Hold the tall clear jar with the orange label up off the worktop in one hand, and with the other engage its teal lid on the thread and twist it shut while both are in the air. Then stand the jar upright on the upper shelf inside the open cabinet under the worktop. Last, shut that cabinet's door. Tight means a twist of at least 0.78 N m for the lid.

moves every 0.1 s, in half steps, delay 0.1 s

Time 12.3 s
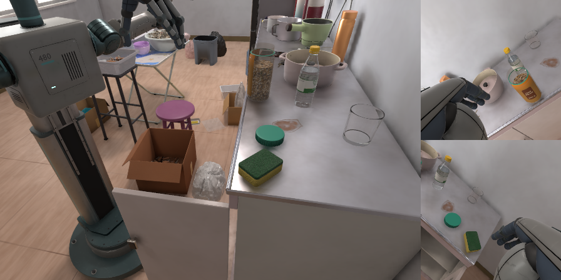C537 R471536378500600501599500487093t515490622i521603619m504605623r487605619l472601598e361500368 L496530502501600500401501512093t515510622i521397619m504395623r487394619l472398598e441553547

hold
Lt500502500i500498499m500499500
Lt500509498i500490495m500494497r500497499l500499500
Lt498518493i500480488m500485491r500491495l499494496
Lt500522487i500476482m500479485r500480487l499489492
Lt502518486i500484486m500480485r500480485l498483485
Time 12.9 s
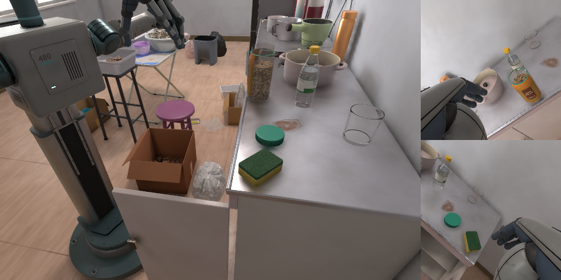C537 R471536378500600501599500487093t515490622i521603619m504605623r487605619l472601598e361500368 L496530502501600500401501512093t514527616i521377609m504381615r487385614l471393595e441553547

Lt500510490i500492491m500490491r500485488l498485485
Lt500504494i500497495m500494493r500494494
Lr500495495
Lt500500499i500502501m500500499r500499498l499498498
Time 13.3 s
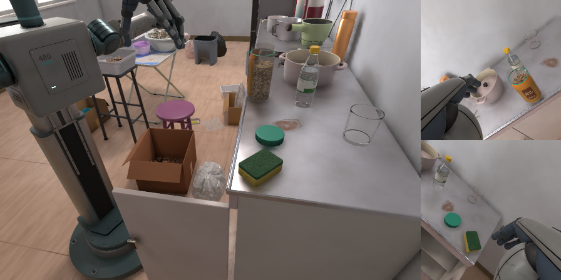C537 R471536378500600501599500487093t515490622i521603619m504605623r487605619l472601598e361500368 L496530502501600499401501512093t515537605i521369599m504369603r487370602l469378580e441553547

L501504494500502500500t500492507i500513511m500511510r500513511l503510511
L504508486500506500500t500489510i500512511r500513511
L509518469500514500500t500489509i500512510m500511510r500513510l502510511
L511528451500522500500t500490505i500512508m500512508r500508505
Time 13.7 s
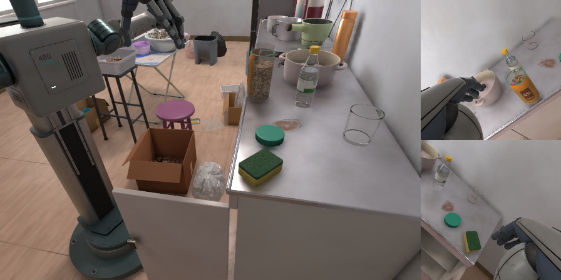C537 R471535378500600500599500487093t515490622i521603619m504605623r487605619l472601598e361500368 L496531500501600500401501515093t515529613i521380609m504378612r487380611l472387590e441553547

L514538435500530500500t500488505i500507504m500505504r500507504l500504504
L517542426498534500500i500506504m500505504r500505503l500504503
L518548418498538500500t500494504i500502501m500501500
L518548418498538500500t500490504i500510504m500507502
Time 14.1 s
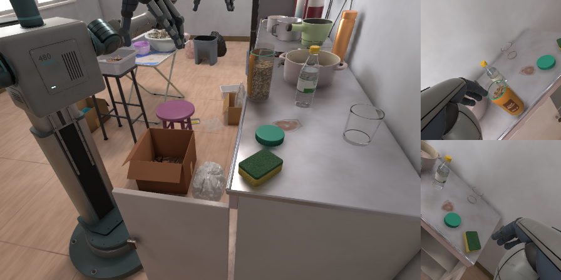C537 R471535378500600500599500487093t515490622i521603619m504605623r487605619l472601598e361500368 L500541483500600500409500541093t515516619i521390615m504387619r487389616l472393595e442553546

L518548418498538500500t500503498i500501500m500502501
L520548418498538500500t500502498
L520548418500538500500
L520548418500538500500
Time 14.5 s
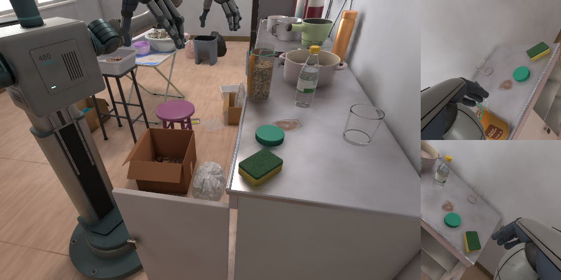C537 R471535378500600500599500487093t515490622i521603619m504605623r487605619l472601598e361500368 L504551466500600500424499565093t515516619i521392616m504389620r487389616l472393595e445550542

L521550416498540498500
L520548418498538498500
L520548420498538500500
L520550418498536500500
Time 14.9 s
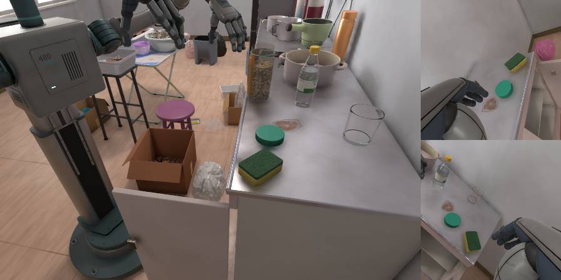C537 R471535378500600500599500487093t515490622i521603619m504605623r487605619l472601598e361500368 L508560450500600500443500582093t515516619i521391616m504389620r487389616l472393595e450547538

L526552421500532498500
L533552424500526498500e539496441
L541556425498518500500
L551562427498510500500
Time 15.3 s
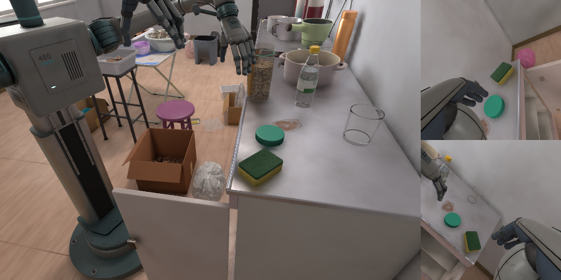C537 R471535378500600500599500487093t515490622i521603619m504605623r487605619l472601598e361499368 L515573431499600500463500593093t515516619i521391616m504389620r487389616l472393595e459544523

L557564430500504498500
L559562432
L561562432
L561564432
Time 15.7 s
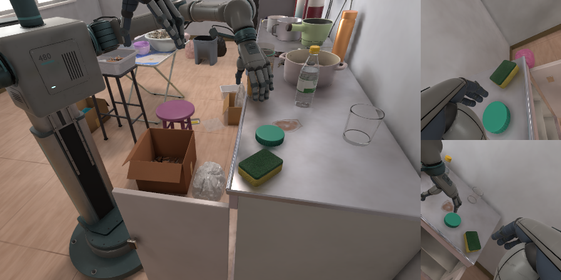C537 R471535378500600500599500487093t515490622i521603619m504605623r487605619l472601598e361499368 L528586416499600500465500594093t515516619i521391616m504389620r487389616l472393595e467546505

L556560436
L551552443
L539540455
L524528471
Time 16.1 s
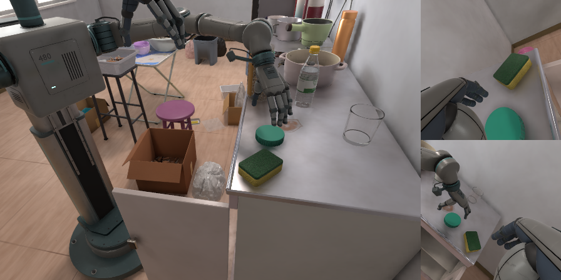C537 R471536378500600500599500487093t515490622i521603619m504605623r487605619l472601598e361499368 L537596405499600500465500594093t515516619i521391616m504389620r487389616l472393595e469550490

L514514486
L507504495
hold
L500500500500500498500
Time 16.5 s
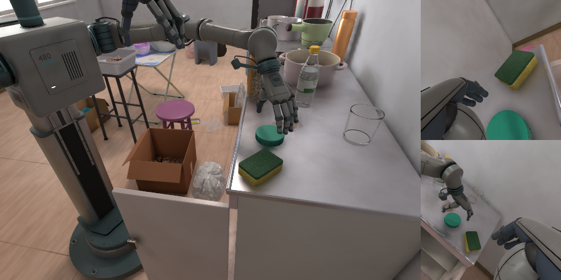C537 R471535378500600500599500487093t515490622i521603619m504605623r487605619l472601598e361499368 L540599402500600500465500594093t515516619i521391616m504389620r487389616l472393595e469553482

hold
Lt500498501i500499500m500501501r500501501l500501501
L500502500t500495501i499500500r500503502l500503502
L502506500t500480504i500507502m500506501
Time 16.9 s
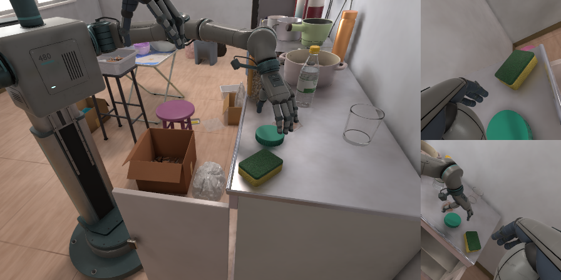C537 R471536378500600501599500487093t515490622i521603619m504605623r487605619l472601598e361500368 L540599402500600500465500594093t515514620i521390615m504389620r487390617l472394596e469553482

L502514502t500493502i500503501m500503501
L500520502t501481503i500509503m500506501
L500526502t501471500i500514503m500509501
L502530500t502466499i500516504m500510502
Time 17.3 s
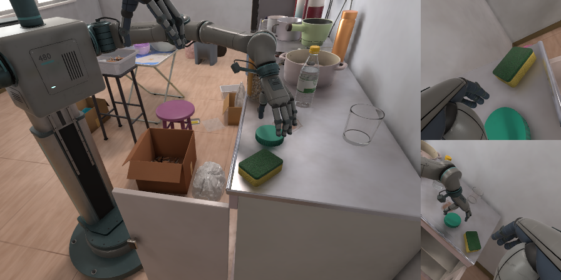C537 R471536378500600501599500487093t515490622i521603619m504605623r487605619l472601598e361500368 L540603402500600500465500594078t515492624i521401619m504397621r487392618l472396597e469555483

L502532500t500521497i500493499m500496500
L500532500t499533498
L500528500t499535497
L499534504t499523496
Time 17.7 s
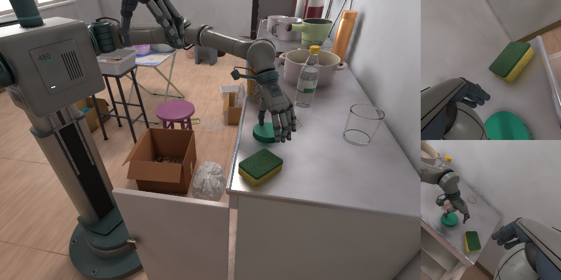C537 R471535378500600500599500487093t515490622i521603619m504605623r487605619l472601598e361499368 L540607401500600500465500594093t515505622i521395618m504393622r487392618l472396597e469557482

L503534507t500515496
L505532507t501509497
Lt501502499
Lt502496501
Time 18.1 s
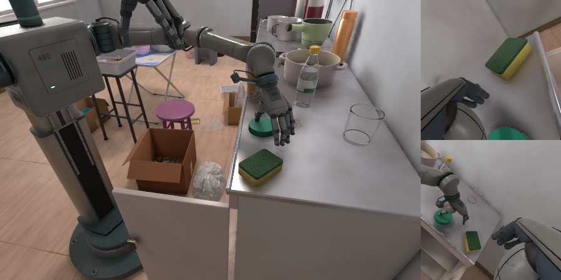C537 R471535378500600500599500487093t515490622i521603619m504605623r487605619l472601598e361499368 L540609402500600502465498594093t514522617i521394618m504393622r487392618l472396597e469557481

Lt502494502
Lt503493503
Lt503493502i500499499m500498499r500499499l500499499
L504516499t503491502
L504506499t504489503
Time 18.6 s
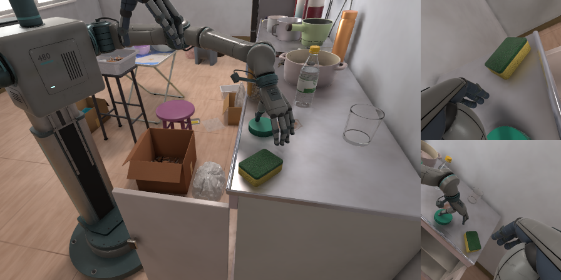C537 R471535378500600500599500487093t515490622i521603619m504605623r487605619l472601598e361500368 L540609402500600502465498594093t514521617i521394617m504392621r487392618l472396596e469557481

L502492500t503488503
L499478504t503489502
L496470516t502493501
L489472533t499501500
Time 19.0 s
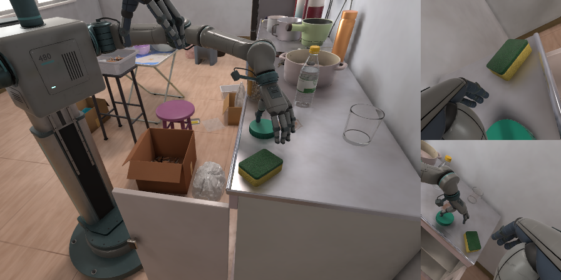C537 R471536378500600501599500487093t515490622i521603619m504605623r487605619l472601598e361500368 L540607403500600501465499594093t517510620i521393617m504391621r487391617l472395596e469556483

L485486546t498505500
L485506548
L490520537
L495528521
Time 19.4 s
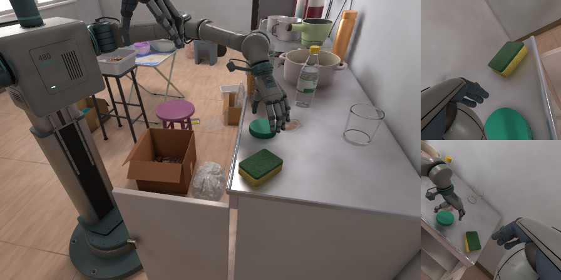C537 R471535378500600501599500487093t515490622i521603619m504605623r487605619l472601598e361500368 L537605412501600500465500594093t516513620i521393617m504391621r487391617l472395596e469554497

L497530508
L498528502
L498522500
L500514500
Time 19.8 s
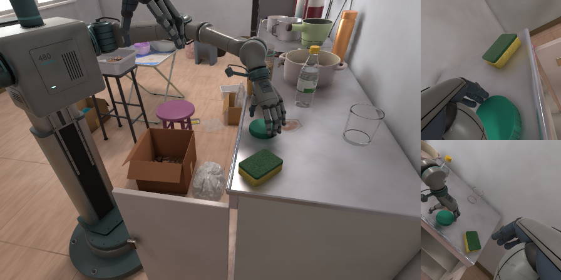C537 R471535378500600501599500487093t515490622i521603619m504605623r487605619l472601598e361500368 L536610414500600500465500594093t515513620i521393617m504391621r487391617l472395596e469556499

hold
L500502500
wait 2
Lt500499500m500501500l500501501
Lt500496501i500503502m500505502r500504502l500504503
hold
